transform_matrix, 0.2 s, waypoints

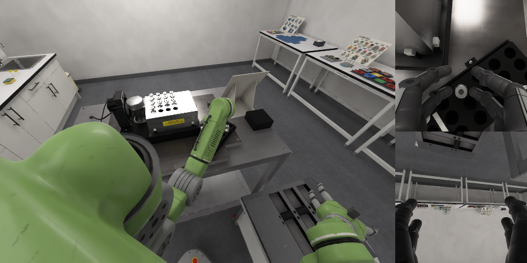R 500 -169 1177, 79 -22 -57, 28 96 0, 126, tips 18 -74 147, 18 74 147, -18 74 147, -18 -74 147. L 562 399 1114, 27 43 -86, 85 -53 0, 28, tips 18 22 146, 18 -22 147, -18 -22 147, -18 21 146. Base. Head 42 46. Camera 93 54 1684, 52 46 -72, 67 -74 0
right matrix: -0.552 0.275 0.787 0.500 0.160 0.961 -0.224 -0.169 -0.818 0.002 -0.575 1.177; gripper: 0.126; thumb: 0.018 -0.074 0.147; index: 0.018 0.074 0.147; middle: -0.018 0.074 0.147; ring: -0.018 -0.074 0.147
left matrix: 0.458 0.848 0.266 0.562 0.733 -0.529 0.427 0.399 0.503 0.000 -0.864 1.114; gripper: 0.028; thumb: 0.018 0.022 0.146; index: 0.018 -0.022 0.147; middle: -0.018 -0.022 0.147; ring: -0.018 0.021 0.146
base: 0.000 0.000 0.000
head: 0.732 0.803

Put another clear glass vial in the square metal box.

right matrix: -0.553 0.275 0.786 0.500 0.159 0.961 -0.225 -0.169 -0.818 0.001 -0.576 1.177
left matrix: 0.458 0.848 0.266 0.563 0.734 -0.529 0.426 0.399 0.502 0.000 -0.865 1.114; gripper: 0.017; thumb: 0.018 0.017 0.146; index: 0.018 -0.016 0.147; middle: -0.018 -0.017 0.147; ring: -0.018 0.017 0.146
